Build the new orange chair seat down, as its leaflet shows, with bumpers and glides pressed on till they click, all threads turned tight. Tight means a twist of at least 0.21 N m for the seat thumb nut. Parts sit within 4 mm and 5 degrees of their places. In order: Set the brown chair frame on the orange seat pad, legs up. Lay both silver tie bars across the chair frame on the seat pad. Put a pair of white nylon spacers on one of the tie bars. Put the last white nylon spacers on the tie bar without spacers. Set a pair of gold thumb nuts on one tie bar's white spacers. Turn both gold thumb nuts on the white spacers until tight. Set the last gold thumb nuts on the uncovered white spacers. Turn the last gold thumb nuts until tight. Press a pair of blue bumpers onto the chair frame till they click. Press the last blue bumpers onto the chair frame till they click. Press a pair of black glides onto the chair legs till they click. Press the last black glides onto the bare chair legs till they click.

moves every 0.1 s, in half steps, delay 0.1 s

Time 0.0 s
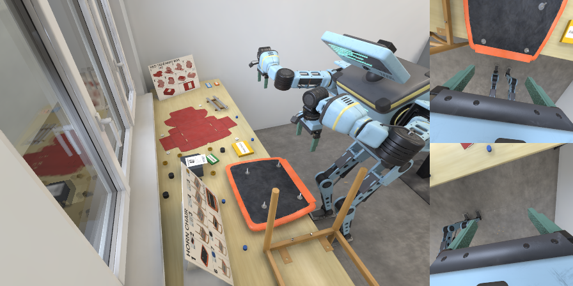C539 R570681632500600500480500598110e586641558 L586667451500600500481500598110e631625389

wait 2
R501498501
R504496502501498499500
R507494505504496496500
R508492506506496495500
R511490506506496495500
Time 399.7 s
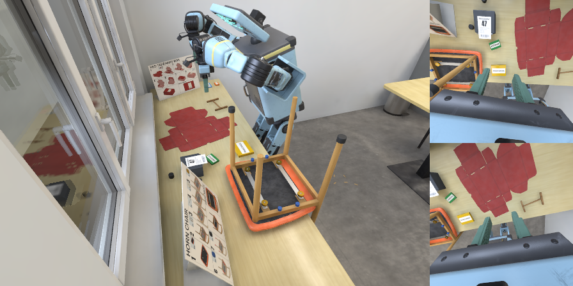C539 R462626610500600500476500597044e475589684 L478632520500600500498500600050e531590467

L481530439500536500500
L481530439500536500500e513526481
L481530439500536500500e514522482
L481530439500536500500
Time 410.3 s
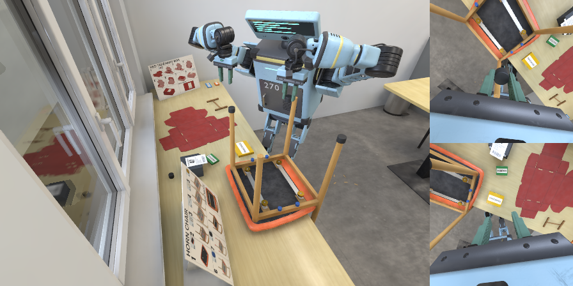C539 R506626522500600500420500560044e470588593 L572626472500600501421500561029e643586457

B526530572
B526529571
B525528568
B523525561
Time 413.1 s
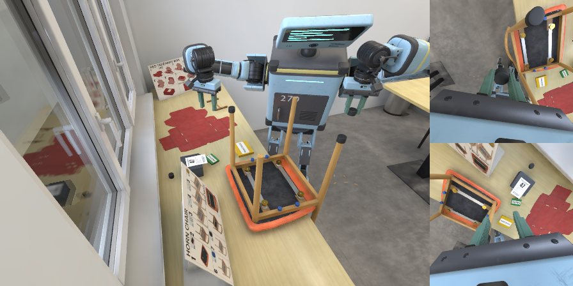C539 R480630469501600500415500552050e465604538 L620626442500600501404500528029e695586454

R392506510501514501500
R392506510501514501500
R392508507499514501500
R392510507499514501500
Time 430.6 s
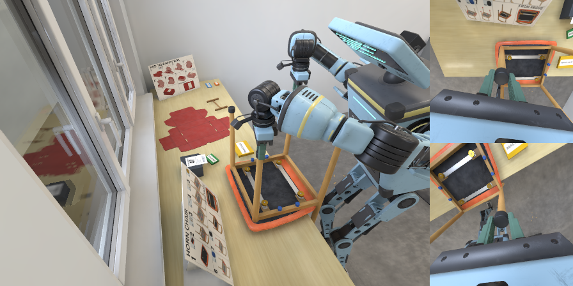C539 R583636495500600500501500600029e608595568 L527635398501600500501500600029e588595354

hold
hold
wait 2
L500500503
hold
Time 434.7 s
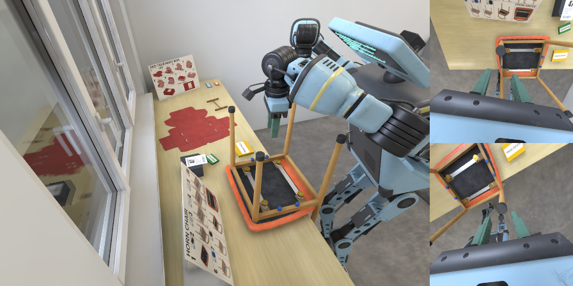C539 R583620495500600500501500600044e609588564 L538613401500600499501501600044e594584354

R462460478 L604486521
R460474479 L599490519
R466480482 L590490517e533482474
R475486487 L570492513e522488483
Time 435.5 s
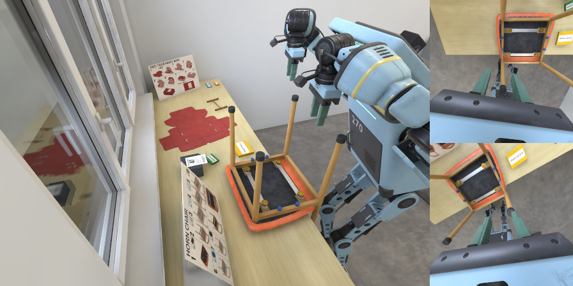C539 R572609489500600500501500600044e603583554 L572609407499600499500501600044e606578342

hold
hold
hold
hold
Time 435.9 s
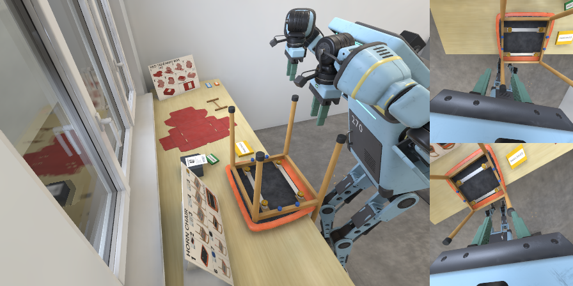C539 R572609489500600500501500600044e603583554 L572609407500600500500500600044e606578342

hold
hold
hold
hold
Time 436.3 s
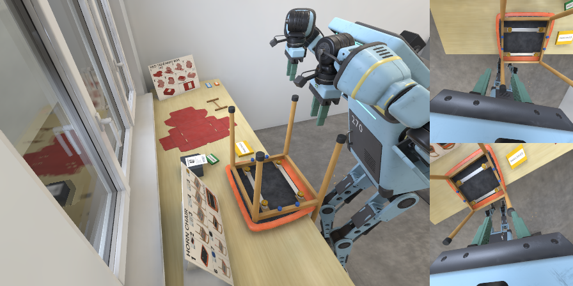C539 R572609489500600500501500600044e603583554 L572609407500600500500500600044e606578342

hold
hold
hold
hold
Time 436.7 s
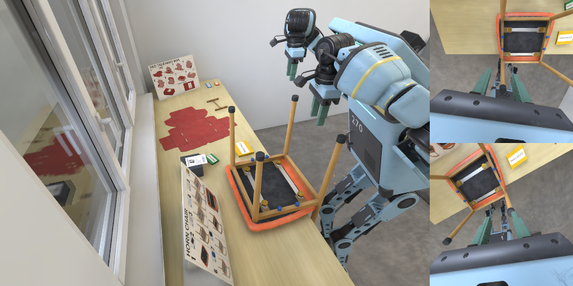C539 R572609489500600500501500600044e603583554 L572609407500600500500500600044e606578342

done
